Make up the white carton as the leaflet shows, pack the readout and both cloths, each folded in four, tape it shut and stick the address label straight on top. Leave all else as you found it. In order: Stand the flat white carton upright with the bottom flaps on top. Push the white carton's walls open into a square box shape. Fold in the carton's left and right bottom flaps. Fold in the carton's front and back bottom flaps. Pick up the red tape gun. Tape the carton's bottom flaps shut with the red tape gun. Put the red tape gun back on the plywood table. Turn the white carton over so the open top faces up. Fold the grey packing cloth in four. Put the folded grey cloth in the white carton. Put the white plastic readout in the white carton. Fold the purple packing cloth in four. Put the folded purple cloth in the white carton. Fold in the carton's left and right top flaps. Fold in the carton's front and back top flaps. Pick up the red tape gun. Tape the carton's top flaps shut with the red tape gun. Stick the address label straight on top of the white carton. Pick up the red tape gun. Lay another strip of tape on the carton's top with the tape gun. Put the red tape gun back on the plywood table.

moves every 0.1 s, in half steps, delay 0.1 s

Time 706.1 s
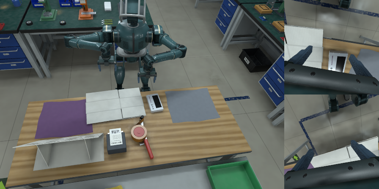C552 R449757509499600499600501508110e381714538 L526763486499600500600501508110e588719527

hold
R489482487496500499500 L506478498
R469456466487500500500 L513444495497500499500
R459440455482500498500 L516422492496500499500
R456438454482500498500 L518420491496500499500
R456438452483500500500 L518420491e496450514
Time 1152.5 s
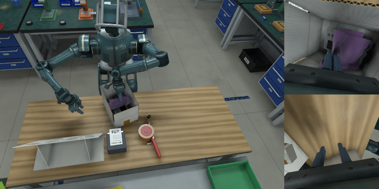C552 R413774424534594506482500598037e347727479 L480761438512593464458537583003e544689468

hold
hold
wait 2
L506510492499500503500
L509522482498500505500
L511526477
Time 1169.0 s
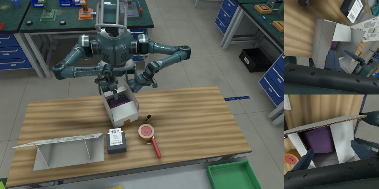C552 R467751447509600499457505590110e388707453 L505740442449583476426444464000e588702502

R509508448510500499500 L490562544488500521500
R508506451508500497500 L491556541488500521500
R506504470504500499500 L495534527494500513500
hold
hold
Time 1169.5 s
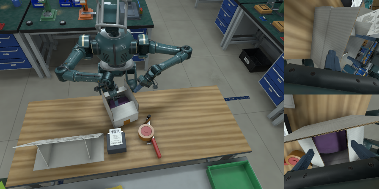C552 R469752436511599506456499590110e391711452 L503752452436571469436429470000e596713517

hold
R500512500 L500500500500500500500
R500524500
R500530500
R502528499e500506500
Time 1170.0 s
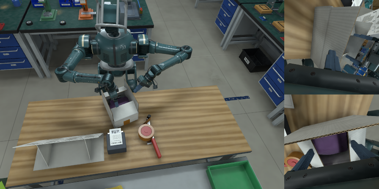C552 R469755436511599505457500590110e391712452 L503752452436571469436429469000e596713517

R502528499 Le500498500
R502528499
R500530500
R500532500
R500530500
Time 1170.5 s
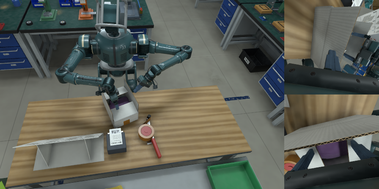C552 R470763436511599505457500590110e391714451 L503752452436571469436429469000e596712517

R500530500
R499530498
R499528498
R499518498 L492500496
R500508500 L482500491
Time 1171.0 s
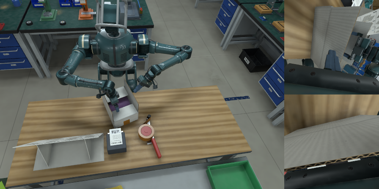C552 R470770435511599505457500590110e391719451 L503752452437571469436429469000e596712517

L479500488
L480500490
L480502492
L480502490
L480504490
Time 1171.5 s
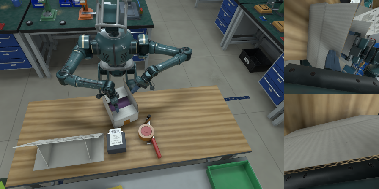C552 R470771435511599505457500590110e391719451 L497752449437571469436429469000e593711510

L480504490
L477506489e489492474
L477510489e489490476
L477510489
L480510490
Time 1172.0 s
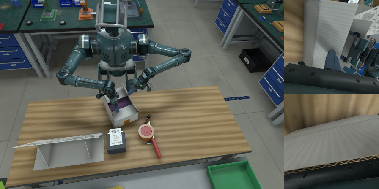C552 R470771435510599505457500590110e391719451 L492754447437571469436429469000e591709504

L487508494
hold
hold
L490504495
L485506493
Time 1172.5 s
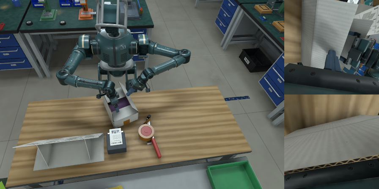C552 R469771435510599505457500590110e391719451 L490755446437571469436429469000e589709501

L484508491
L484508491500502500500
L484506491
L484506491
L484508491
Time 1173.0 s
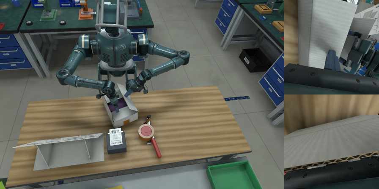C552 R469771435510599505457500590110e391719451 L487756444437571470435430470000e587709497

L484512491
L487514492
R503500501 L487514494
R500490500 L490512495
R499478498 L495510498
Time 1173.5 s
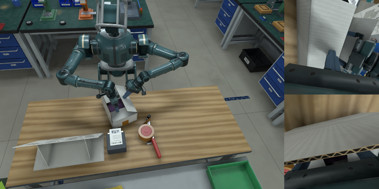C552 R469771435510599505457500590110e391719451 L484759443437571470436430470000e585709494

R497472497 L497512499
R496468495500500500460 L498514501501502502500
R494454496502500499460 L501516502
R495438498502500499460 L505516502
R494430496499500498463 L508520504
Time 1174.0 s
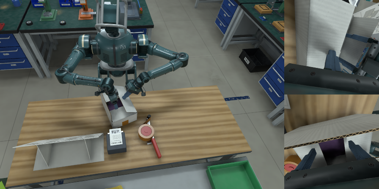C552 R468760435511599506457499590092e390715452 L483760442435570470437428471000e585711493

R496430495 L510524505
R496430495e501462504 L510524505
R494436496e501466504 L510522505
R482462491505500490500e477488508 L510522505
R471488485512500479500e451518511 L510522505
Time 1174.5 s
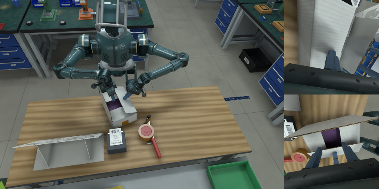C552 R466742434513599506456500590060e390706452 L485762443435569469437428471000e586712495

R466500482514502474500 L508520504
R466502482513502472500 L508520504
R467502484513500472500 L510522505
R467500484513500472500 L512522504
R467500484512500475500 L513522506
